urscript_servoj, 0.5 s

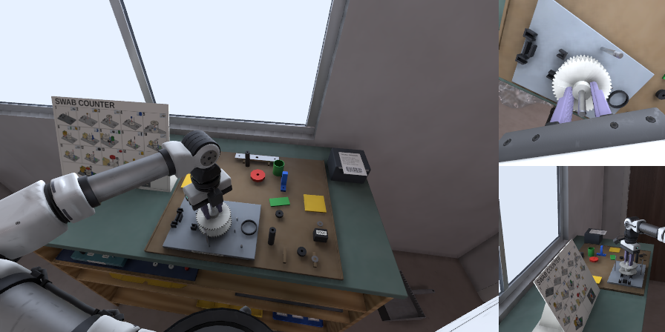R joints -56 98 89 128 83 86 91, 615 -53 87, 1 0 -100, 29 -96 0, 29. Torso joints 619. Base. Head -20 43. Camera 247 -28 596, 68 -25 -69, -34 -94 0
servoj([-0.9843, 1.7116, 1.5502, 2.2363, 1.4520, 1.4985, 1.5958])
rq_move(188)
set_torso([0.619])
set_base([0.000, 0.000, 0.0000])
set_head([-0.3495, 0.7579])

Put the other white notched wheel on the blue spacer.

servoj([-0.9842, 1.7104, 1.5525, 2.2366, 1.4547, 1.4969, 1.5956])
rq_move(163)
set_head([-0.3518, 0.7575])
